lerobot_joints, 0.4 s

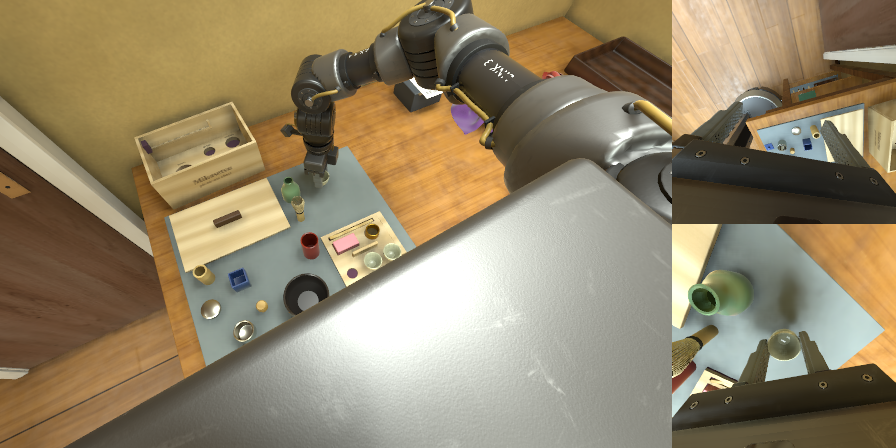R joints 79 24 -114 73 -59 -2 -86, 566 -250 59, 1 -1 -100, 73 -69 1, 42. L joints 125 55 -128 128 -71 10 -144, 411 371 318, 0 0 -100, 84 -54 0, 110. Torso joints 862. Base. Head -30 62. Camera 106 -32 739, 41 -23 -88, -50 -87 0
{"right_j1.pos": 78.6, "right_j2.pos": 23.8, "right_j3.pos": -114.4, "right_j4.pos": 72.5, "right_j5.pos": -59.4, "right_j6.pos": -2.2, "right_j7.pos": -86.1, "right_grip.pos": 38, "left_j1.pos": 125.3, "left_j2.pos": 54.6, "left_j3.pos": -128.4, "left_j4.pos": 128.0, "left_j5.pos": -71.3, "left_j6.pos": 10.4, "left_j7.pos": -144.4, "left_grip.pos": 100, "t1.pos": 861.9, "forward.pos": 0.0, "left.pos": 0.0, "turn_left.pos": 0.0, "pan.pos": -29.9, "tilt.pos": 62.0}

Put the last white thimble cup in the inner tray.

{"right_j1.pos": 77.8, "right_j2.pos": 28.4, "right_j3.pos": -112.3, "right_j4.pos": 99.0, "right_j5.pos": -63.8, "right_j6.pos": -15.0, "right_j7.pos": -67.5, "right_grip.pos": 29, "left_j1.pos": 125.3, "left_j2.pos": 54.6, "left_j3.pos": -128.4, "left_j4.pos": 128.0, "left_j5.pos": -71.3, "left_j6.pos": 10.4, "left_j7.pos": -144.4, "left_grip.pos": 100, "t1.pos": 862.1, "forward.pos": 0.0, "left.pos": 0.0, "turn_left.pos": 0.0, "pan.pos": -29.9, "tilt.pos": 62.0}
